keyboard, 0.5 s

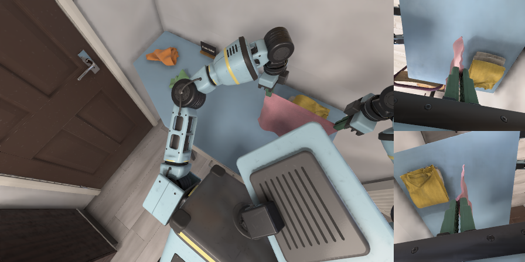R 416 616 257, -12 99 9, -59 0 -81, 5. L 211 616 404, 12 99 -9, 59 0 81, 4. Base. Camera 1746, -10 92 38, 99 10 0

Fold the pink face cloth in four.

-
